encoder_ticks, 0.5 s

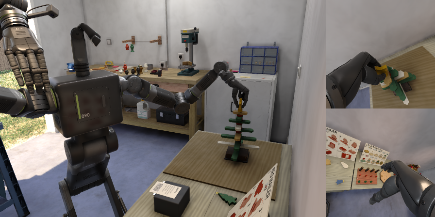R joints 123 45 -66 86 -95 111 -141, 438 -265 603, 0 0 -100, 100 0 0, 96, tips 15 -12 123, 21 106 124, 4 106 125, -13 107 122, -28 104 102. L joints 12 58 45 89 47 -98 5, 344 669 305, 9 -10 -99, -83 -55 -2, 2, tips 16 -36 124, 16 -60 125, 7 -45 63, -10 -43 56, -22 -42 51. Torso joints 356. Base. Camera 1117 -381 739, -77 55 -33, 60 80 -4
3445,2563,1301,3029,970,3309,449,96,15,-12,123,21,106,124,4,106,125,-13,107,122,-28,104,102,2188,2713,2564,3055,2580,932,2101,2,16,-36,124,16,-60,125,7,-45,63,-10,-43,56,-22,-42,51,356,0,0,2048

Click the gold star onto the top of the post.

3445,2563,1301,3029,970,3309,448,96,15,-12,123,21,106,124,4,106,125,-13,107,122,-28,104,102,2204,2751,2586,3014,2570,908,2127,22,15,-20,124,15,-73,125,7,-44,68,-10,-41,62,-21,-40,56,356,0,0,2048
